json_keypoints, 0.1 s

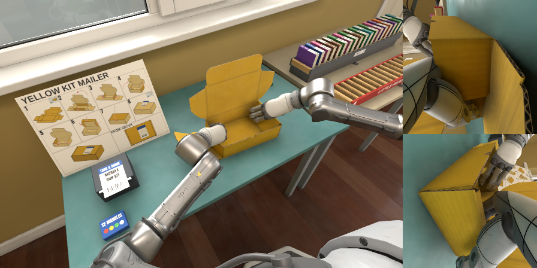R 653 -116 40, 69 3 -73, -5 100 0, 55, tips 13 15 134, 25 87 136, 6 86 135, -12 86 131. L 648 111 26, 81 -3 -59, 3 100 0, 0, tips 17 -41 134, 25 -53 135, 2 -53 134, -11 -53 130. Base. Camera 120 288 649, 64 -17 -75, -33 -94 -7
{"right": {"points": [570.2, -119.7, 127.2, 654.6, -153.0, 40.2, 650.7, -78.4, 40.0], "thumb": [12.8, 15.5, 134.4], "index": [24.7, 86.8, 135.7], "middle": [6.2, 85.9, 135.3], "ring": [-11.9, 86.1, 131.2]}, "left": {"points": [551.4, 113.9, 96.9, 648.7, 120.8, 26.2, 648.1, 100.8, 26.3], "thumb": [16.9, -40.6, 133.7], "index": [25.3, -53.2, 135.4], "middle": [2.4, -53.2, 134.2], "ring": [-11.4, -53.0, 129.9]}, "base": [0.0, 0.0, 0.000]}

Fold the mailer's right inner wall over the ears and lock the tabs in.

{"right": {"points": [586.5, -112.8, 134.6, 655.6, -146.2, 35.1, 651.7, -71.9, 35.3], "thumb": [12.5, 15.6, 134.4], "index": [24.7, 86.5, 135.7], "middle": [6.2, 85.8, 135.3], "ring": [-11.8, 86.3, 131.3]}, "left": {"points": [552.1, 115.5, 86.9, 651.0, 122.0, 18.5, 650.3, 102.0, 18.5], "thumb": [22.9, -81.6, 111.7], "index": [18.0, -29.5, 122.5], "middle": [5.1, -42.9, 128.1], "ring": [-10.9, -50.3, 128.3]}, "base": [0.0, 0.1, 0.000]}
